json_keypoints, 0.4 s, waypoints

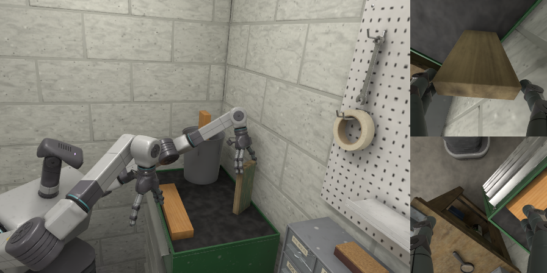R 513 99 183, 0 0 -100, 0 100 0, 126, tips 0 -75 146, 12 74 147, -12 74 147. L 726 553 228, 33 -8 -94, 20 98 -2, 124, tips 0 71 145, 12 -70 146, -12 -70 146. Camera 1034 -571 772, -40 85 -34, 89 45 6
{"right": {"points": [513.4, 99.2, 303.5, 513.3, 26.2, 183.4, 513.2, 172.3, 183.5], "thumb": [0.0, -74.9, 145.6], "index": [11.5, 73.6, 146.7], "middle": [-11.5, 73.6, 146.7]}, "left": {"points": [686.6, 562.7, 340.9, 740.7, 622.9, 226.8, 711.3, 482.3, 229.2], "thumb": [0.0, 70.6, 145.3], "index": [11.5, -70.5, 146.5], "middle": [-11.5, -69.8, 146.2]}}

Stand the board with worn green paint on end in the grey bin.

{"right": {"points": [512.9, 100.2, 303.4, 512.9, 27.2, 183.3, 512.8, 173.3, 183.4]}, "left": {"points": [688.8, 560.5, 340.0, 738.5, 622.8, 225.1, 707.7, 482.6, 225.4], "thumb": [0.0, 70.7, 145.3], "index": [11.5, -70.0, 146.6], "middle": [-11.5, -69.8, 146.1]}}
